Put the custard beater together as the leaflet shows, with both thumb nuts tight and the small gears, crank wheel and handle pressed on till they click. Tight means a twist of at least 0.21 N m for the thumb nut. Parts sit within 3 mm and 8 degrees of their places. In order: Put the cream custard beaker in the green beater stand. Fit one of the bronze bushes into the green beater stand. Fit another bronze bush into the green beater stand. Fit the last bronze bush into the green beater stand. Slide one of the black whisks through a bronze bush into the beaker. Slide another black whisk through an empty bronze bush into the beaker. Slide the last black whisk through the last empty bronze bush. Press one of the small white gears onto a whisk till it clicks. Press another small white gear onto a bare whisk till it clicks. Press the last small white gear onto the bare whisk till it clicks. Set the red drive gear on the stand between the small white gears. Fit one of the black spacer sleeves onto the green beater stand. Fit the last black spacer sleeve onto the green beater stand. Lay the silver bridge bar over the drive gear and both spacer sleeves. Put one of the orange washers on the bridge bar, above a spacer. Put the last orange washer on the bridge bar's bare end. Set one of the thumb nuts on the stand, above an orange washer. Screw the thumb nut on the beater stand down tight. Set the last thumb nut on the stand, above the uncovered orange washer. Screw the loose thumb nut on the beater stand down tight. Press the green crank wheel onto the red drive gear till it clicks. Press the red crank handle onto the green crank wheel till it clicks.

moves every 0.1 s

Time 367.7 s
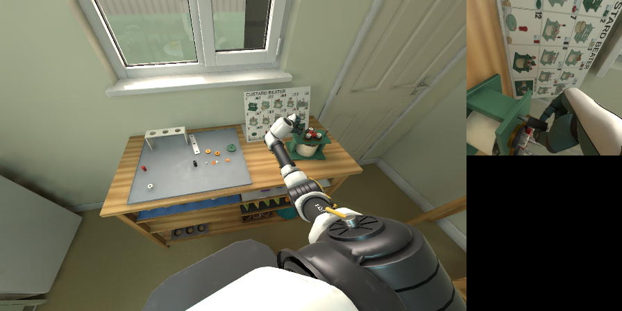C549 R583632414587548512484504599006t517531624i516560625m507545565r490542558l478541552e552613306 E475548

R500509498
R500507499
R500504499
R500503499
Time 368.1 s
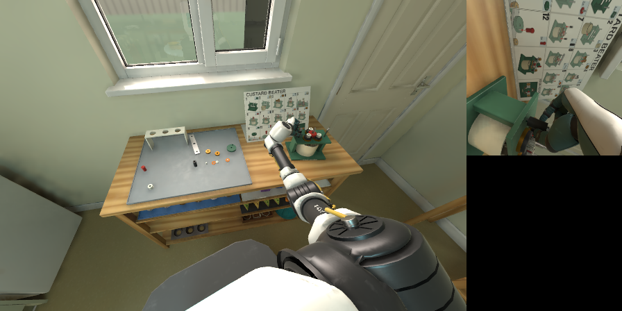C549 R583636414587548512484504599006t516531625i516560625m507545565r490542558l478541552e551614305 E475548

hold
hold
hold
Rt500504499i500498499
Rt500501500i500500501
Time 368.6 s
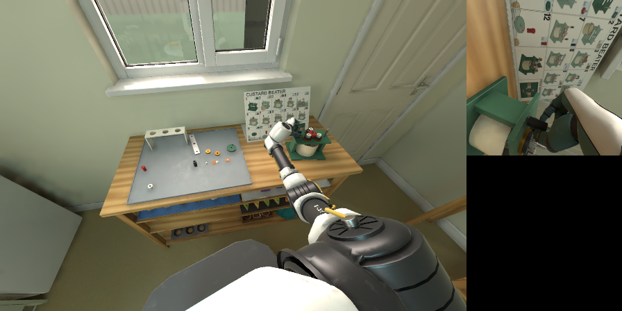C549 R583636414587548512484504599006t516531625i516560625m507545565r490542558l478541552e551614305 E475548

Rt500498500i500502500
Rt500496500i500503500
hold
hold
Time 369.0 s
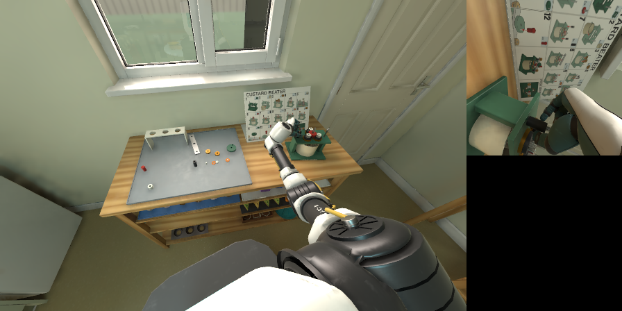C549 R583636414587548512484504599012t516527625i516563625m507545565r490542558l478541552e551614305 E475548

Rt499500500i499502500m500500502r500498503l501498503
Rm500497505r500499505l500499503
R499493498i500502500m499498505
R499484498m499500503r500500503l500500502
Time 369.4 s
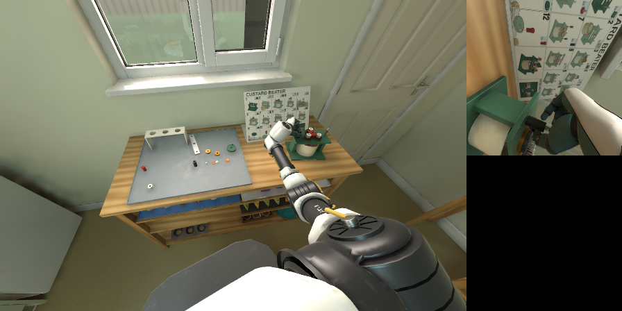C549 R583635414587548512484504599011t515527625i515565625m506542570r490541563l478540555e551614305 E475548

R491478497499498502500m500500502r500500502
R478479494497496505500m500500502r500500502l500500502
R475485493496495505500m500500502r500500502l500500502
R485492495m500500502
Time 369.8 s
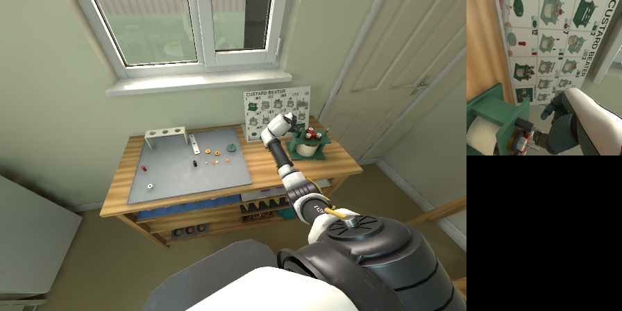C549 R575628412584553515478507597012t515527625i516566625m506543572r490541565l478540558e551614305 E475548

Rm500500502
Rl501500501
Rm500501502
Ri499500500
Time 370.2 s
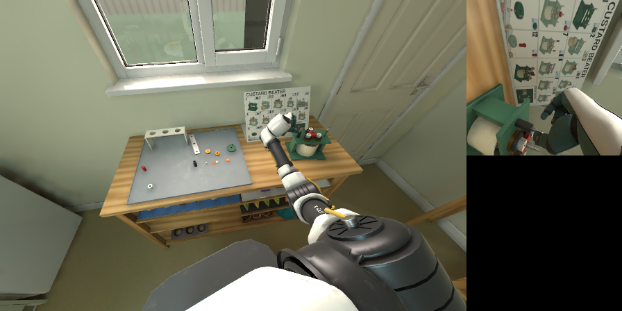C549 R575629412583553515478507597012t515527625i516566625m507543574r490541566l479540559e551614305 E475548

Rt499496501i500506502m499501505
Rt499484502i500519503m499505523
Rt500471500i503529501m498528543
Rt500467497i506531497m498551544l500499501
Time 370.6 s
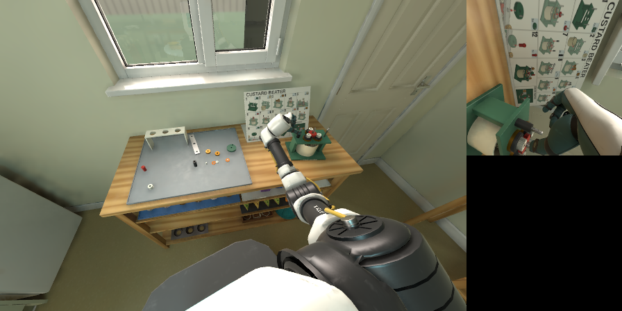C549 R575628412583553515479507597051t515507626i517590628m504557609r490541566l479540559e551614305 E475548

Rt501475496i508522496m499551526
Rm503537507
Rt500495499m502518500
hold
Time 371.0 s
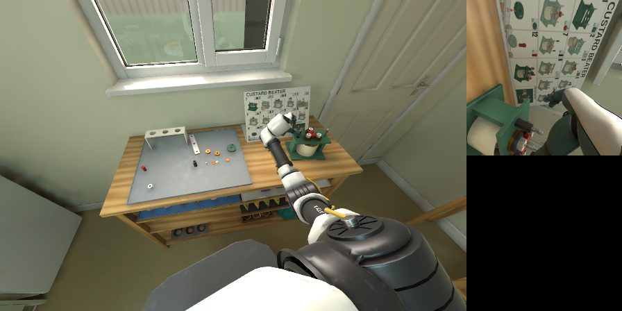C549 R575628412583553515479507597096t515488623i524606624m506605625r490541566l479539560e551614305 E475548

Rm501503500
R497498498500500501500t500509501i500494501m501494500
R480500494498497504500t500512501i500484501m500487500
R459503489495493507500t500514501i500485501m500487500
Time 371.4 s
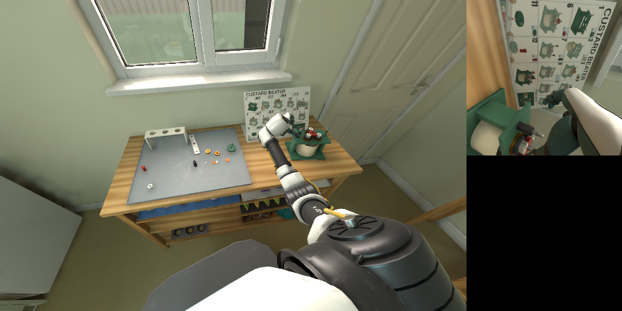C549 R570629411581557516475508597083t515498624i524594625m506597625r490541566l479539560e549615304 E475548

R446505486493491509500t500513500i500488500m500487500
R444504486493491510500t500513500i500488500m500488500
R445504486493491510500t500513500i500488500m500488500
R447505487493491510500t500512500i500488500m500488500
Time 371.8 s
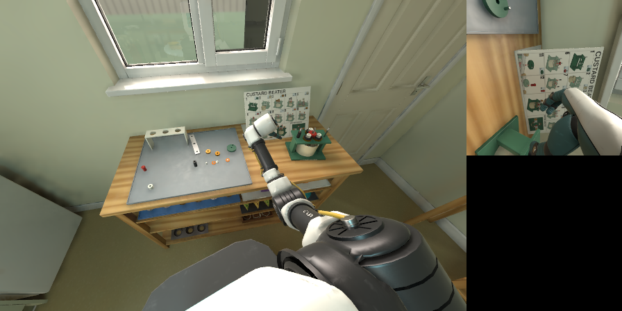C549 R547632406570569520461513591052t515513624i524579625m506582625r490541566l479539560e540618302 E475548

R446506487493491511500t500511500i500488500m500488500
R446505487493491511500t500509500i500495500m500489500
R446505487493491510500t500507500i500495500m500495500
R446505487493491510500t500502500i500497500m500496500
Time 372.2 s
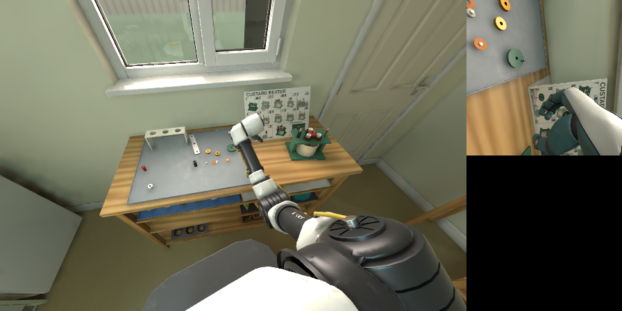C549 R524636401556580521447515584032t515524624i524571625m506570625r490541566l479539560e528620300 E475548

R447505487493491511500t500499500i500499500m500499500
R447505487493491511500t500504499i500497499m500496499r500500499l500500499
R446506487493491510500t500502500i500499500m500499500r500499500l501500500
R446506487493491510500t501508498i500496499m500497499r500500499l500500499
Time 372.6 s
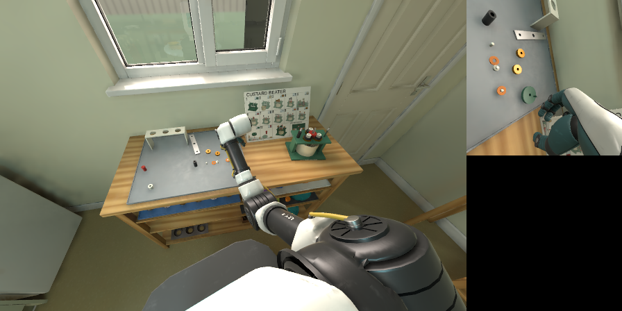C549 R501639396541589519435514574027t515526624i524568625m506567625r490540565l479539559e517619299 E475548

R446506487493491511500t500500501i500500501m500501501r500500501l500500501
R446506487493491511500
R446506488493490511500
R446506488493490510500t500499500
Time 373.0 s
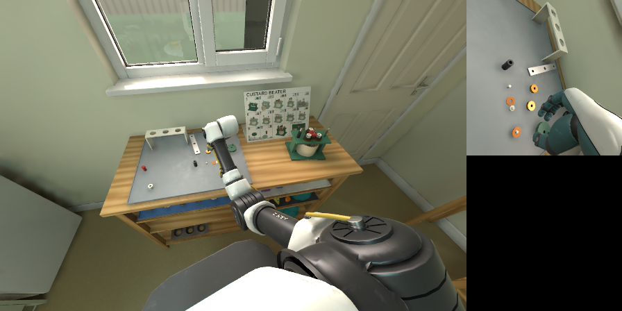C549 R478643391525596514423511563027t515526625i524568626m506568626r490540566l478539560e507616298 E475548

R446505488493491510500
R446506487493491511500
R448506488494491511500
R452506489494492510500
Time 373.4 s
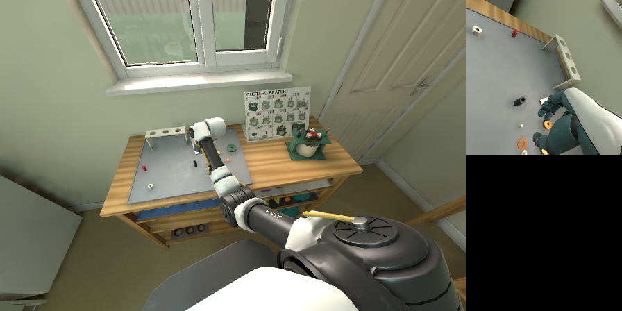C549 R456646386509599506415505552027t515526624i524568626m506568626r490540566l478539560e499611299 E475548

R458507490495493508500
R466508492496494507500
R480511495497496505500
R492513497498498503500
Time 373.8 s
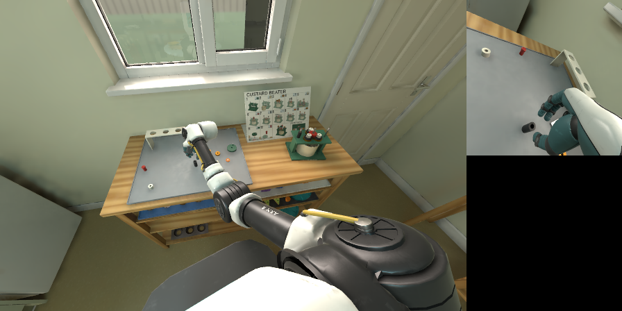C549 R444651383501600500411501545027t515526624i524568626m506568626r490540566l478539560e495607301 E475548

R500510498
R501503499
hold
hold
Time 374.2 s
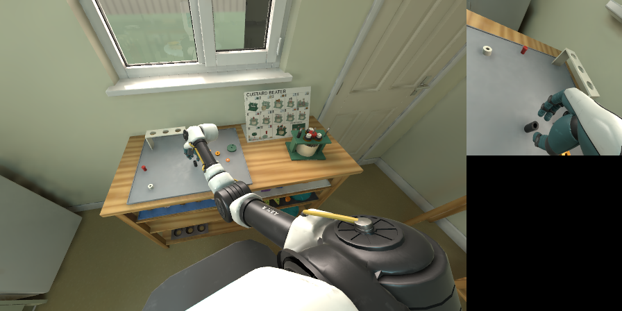C549 R444653383500600500411500545027t515526624i524568626m506568626r490540566l478539560e495607301 E475548

R498505499
R497511500
R497515500
R498514500
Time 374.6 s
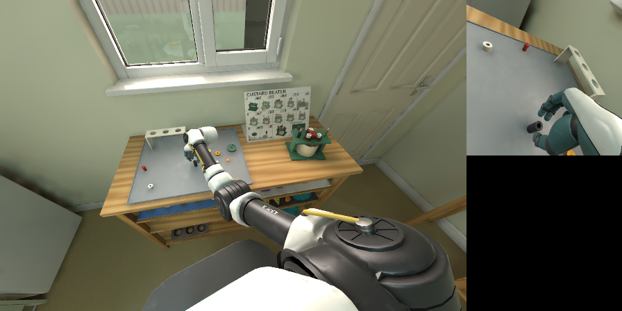C549 R443658383501600500411501545027t515526624i524568626m506568626r490540566l478539560e495607302 E475548

R499512499
R500508499
R500504498
hold
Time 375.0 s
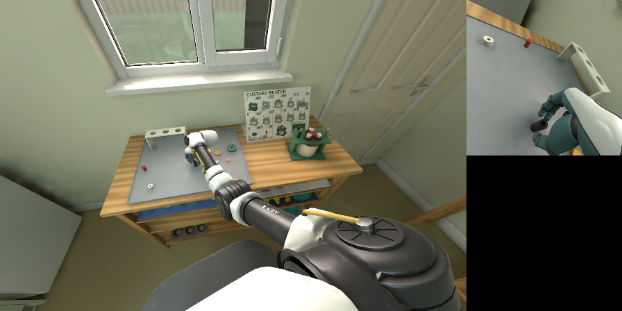C549 R443662383500600500411500545027t515526624i524568626m506568626r490540566l478539560e496607302 E475548

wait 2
Rt500506500i500493500m500494500
hold
Ri500493500m500494500
Rt500505500i500493500m500494500
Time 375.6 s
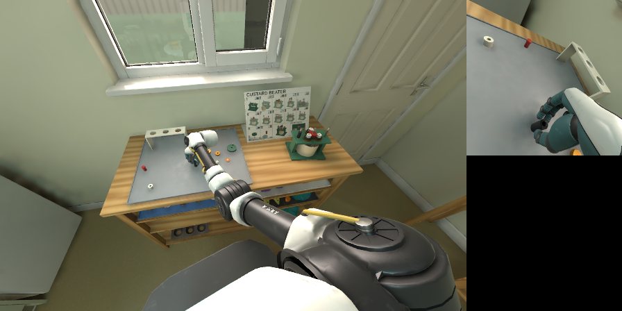C549 R443662383500600500411500545016t515531625i524561626m506562626r490540566l478539560e496607302 E475548

Rt500504500i500493500m500494500
Rt500500499m500494500
Rt500505498i499496498m500498498l500500499
Rt501511497i499495498m500497498r500500498l500500498
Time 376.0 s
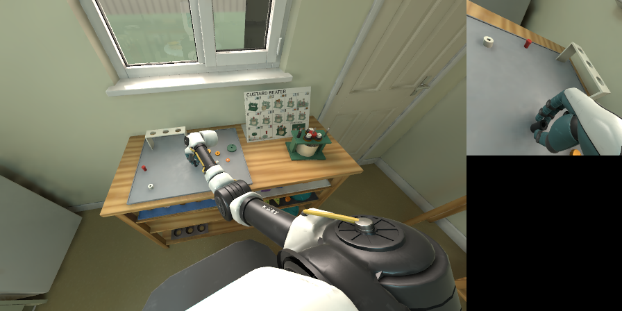C549 R443661383500600500411500545012t515530624i524557626m506558626r490540566l478539560e496607302 E475548

Rt502517495i499494497m500495497r500500497l501500497
Rt502517495i499493497
Ri498492497m499493497r500500497l501501497
Ri498491497r500500497
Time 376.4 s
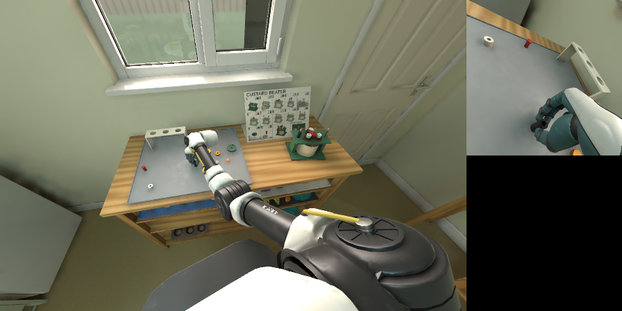C549 R443662383500600500411500545010t515533624i525558626m507559625r490540563l479539557e496607302 E475548

Rl501500498
Rr500500497l500500498
hold
R500496499r500500497l500500498
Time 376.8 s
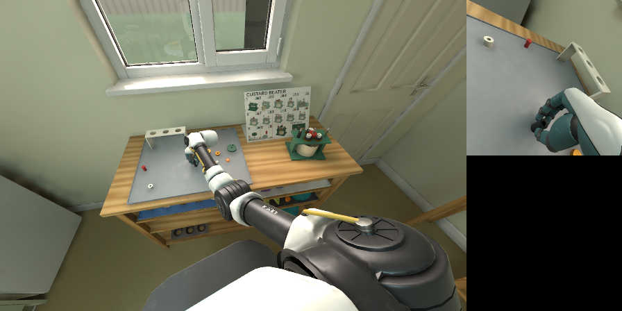C549 R443662383500600500411500545009t515533624i525557626m506558625r490540560l479540554e496607302 E475548

R499489498
R500480498i497491497r500501498l500501498
R502470498500502500500
R507464500500505500500
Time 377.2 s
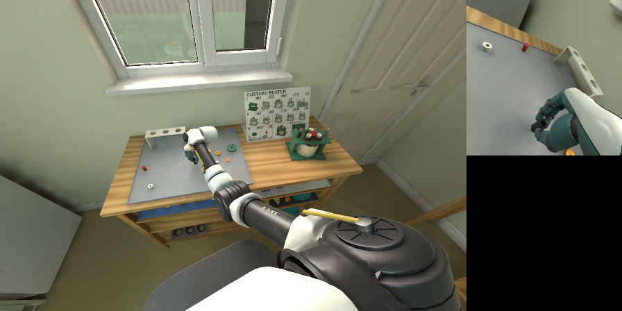C549 R443654383500600500411500546009t515533624i524558626m506558625r491541557l479541552e495607301 E475548

R522468502500509500500r499501499l500501499
R539477504500513500500
R550486506500514500500
R553490506500515500500r500502499
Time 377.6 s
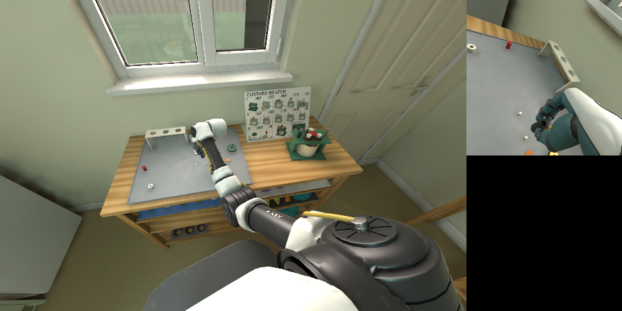C549 R457645386500600501420500560009t515533624i524558626m506558625r490542556l478542551e502613299 E475548

R552492506499514500500
R552492506499514499500
R552491507500515499500
R552492506500515500500
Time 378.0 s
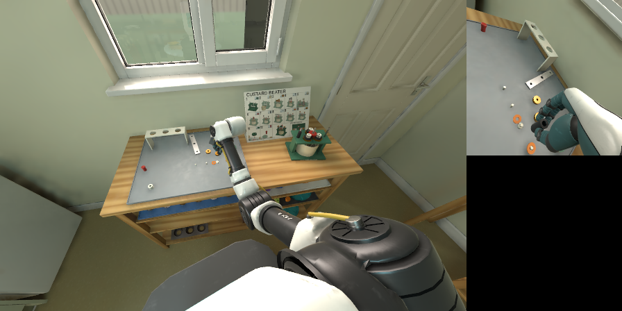C549 R479642389500600500434500575009t515533624i524558626m506558625r490543556l478542551e515618299 E475548

R551492506500514500500
R547492505500513500500
R539493504500511500500
R530494503500508499500
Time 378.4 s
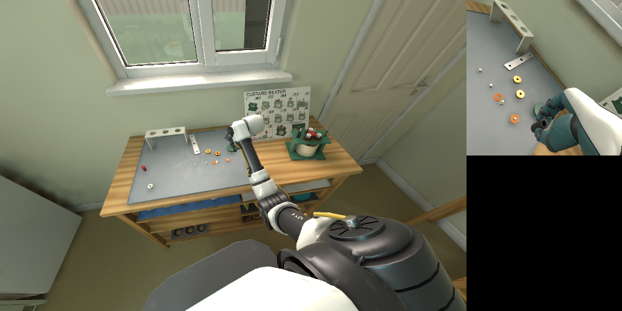C549 R498639391499600500449500586009t515533624i524558626m506558625r490543556l478542551e530620300 E475548

R517496501500505499500
hold
hold
R499498499
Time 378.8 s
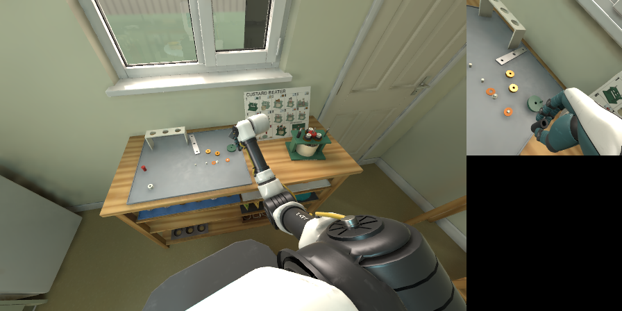C549 R503639392500600500453500588009t515533624i524558626m506558625r490543556l478542551e533620300 E475548

hold
B501497499
B502489495
B504477490
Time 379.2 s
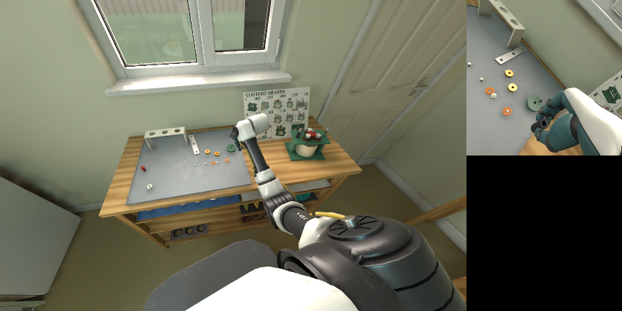C549 R503639392501600500453500588009t515533624i524558626m506558625r490543556l478542551e535620301 E475548

B506465485
B508456481
B509450478
B509448478
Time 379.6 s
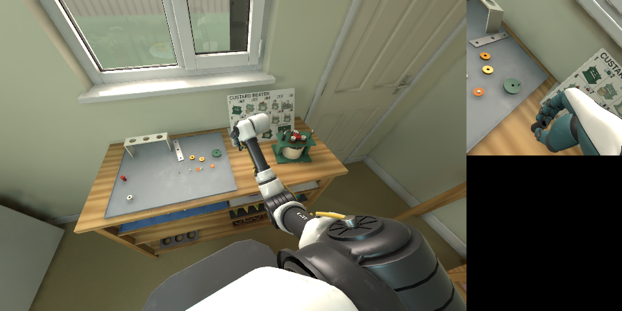C549 R504639392500600500453500588009t515533624i524558626m506558625r490543556l478542551e534620300 E475548

B509450479
B508454480
B507462483
B505472488
